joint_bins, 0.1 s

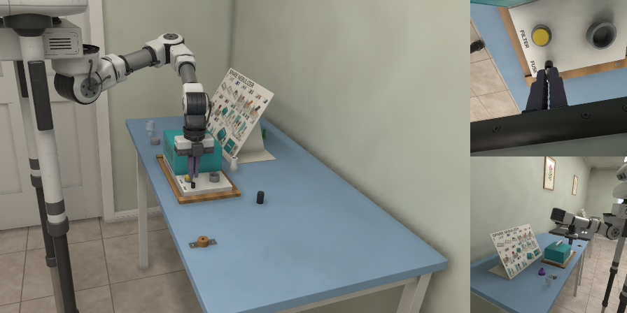R joints -22 103 99 132 86 75 -8, 505 -243 917, 0 0 -100, 98 -18 0, 5. Torso joints 676. Base. Camera -15 -1252 1490, 50 76 -41, 85 -53 7

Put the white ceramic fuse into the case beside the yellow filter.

128 127 130 128 130 127 127 1 128 128 128 128
